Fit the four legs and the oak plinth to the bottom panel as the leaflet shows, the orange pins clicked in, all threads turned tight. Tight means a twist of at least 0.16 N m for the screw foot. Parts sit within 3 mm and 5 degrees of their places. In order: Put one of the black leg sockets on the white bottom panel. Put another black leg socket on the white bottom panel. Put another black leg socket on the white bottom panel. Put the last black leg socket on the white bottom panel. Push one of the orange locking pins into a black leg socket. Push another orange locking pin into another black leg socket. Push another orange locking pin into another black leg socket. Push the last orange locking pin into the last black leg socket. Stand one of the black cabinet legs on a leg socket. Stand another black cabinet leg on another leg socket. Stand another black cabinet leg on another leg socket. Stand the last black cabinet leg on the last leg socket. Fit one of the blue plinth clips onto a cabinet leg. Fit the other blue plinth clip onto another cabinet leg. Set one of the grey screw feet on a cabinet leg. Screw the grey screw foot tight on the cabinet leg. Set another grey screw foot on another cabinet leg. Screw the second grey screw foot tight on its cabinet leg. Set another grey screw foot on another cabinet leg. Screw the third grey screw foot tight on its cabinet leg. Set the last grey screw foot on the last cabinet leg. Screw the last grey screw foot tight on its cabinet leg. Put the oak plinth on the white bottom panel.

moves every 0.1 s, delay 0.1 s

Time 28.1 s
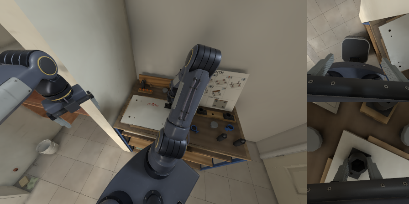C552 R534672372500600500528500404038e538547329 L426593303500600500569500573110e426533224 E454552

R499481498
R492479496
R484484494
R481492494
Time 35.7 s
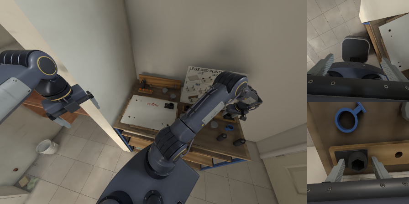C552 R639671349503599513403500523060e573570326 L426593303500600500569500573110e425533224 E454552

hold
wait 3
R499499499500500500493
R500499499500500500504
hold
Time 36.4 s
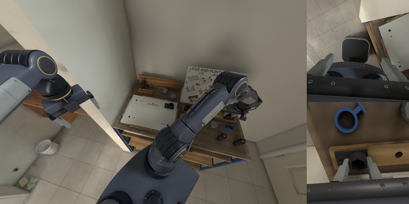C552 R639671349503599513403500523038e573570326 L426593303500600500569500573110e425533224 E454552

hold
R499499499
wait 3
R500488499
R498478499500499500500
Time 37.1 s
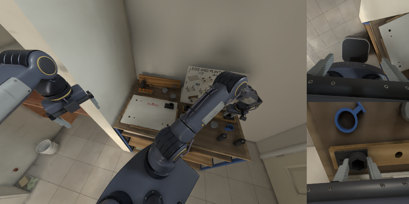C552 R639671349503599513403500523038e573570326 L426593303500600500569500573110e425533224 E454552

R489477498500493500500
R476483496500485500500
R460489494500475500500
R448494492500468500500
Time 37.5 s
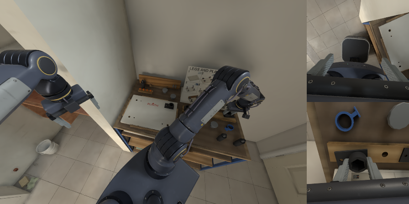C552 R632662348501599514400500507038e568563324 L426593303500600500569500573110e425533224 E454552

R441497491500464500500
R441498491500463501500
R440498491500462501500
R442497491500463500500
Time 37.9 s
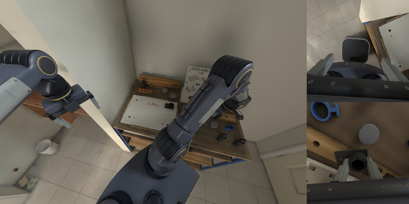C552 R606662345494599513411500454038e558550319 L426593303500600500569500573110e426533225 E454552

R442497490500463500500
R440498490500462500500
R441498490499462500500
R441498489499461501500
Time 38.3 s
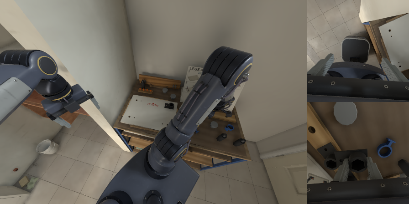C552 R581661341489599507450501413038e548542313 L426593303500600500569500573110e426533225 E454552

R442498488500457501500
R443499488500454500500
R444500487500457500500
R443501486500458501500
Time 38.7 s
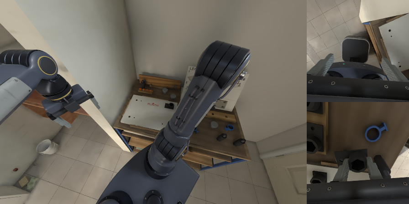C552 R556661337487599498513500401038e539536307 L426593303500600500569500573110e426533225 E454552

R443503484500457501500
R445504483500455500500
R447504483500453500500
R451504484500454501500
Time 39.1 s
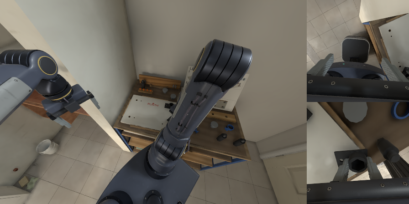C552 R531662330491599490573499432038e534534302 L426593303500600500569500573110e426533225 E454552

R460503487500463501500
R473502491500475501500
R486501495500487501500
hold
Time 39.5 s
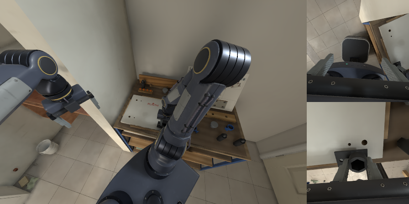C552 R516664325497599487597500475038e536535304 L426593303500600500569500573110e426533225 E454552

hold
hold
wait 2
R501500498
hold
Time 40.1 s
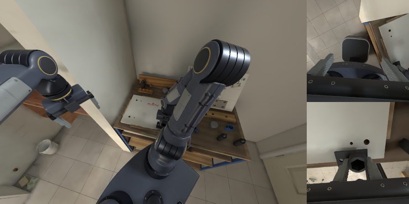C552 R516664325497599487597500476038e536535305 L426593303500600500569500573110e426533225 E454552

hold
hold
R507500504
R514500509
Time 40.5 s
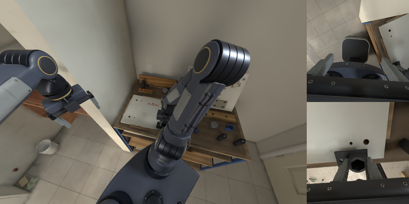C552 R517664326497599487597500476038e536535305 L426593303500600500569500573110e426533225 E454552

R517501511500501500500
R517503510
R511505507
R505508503
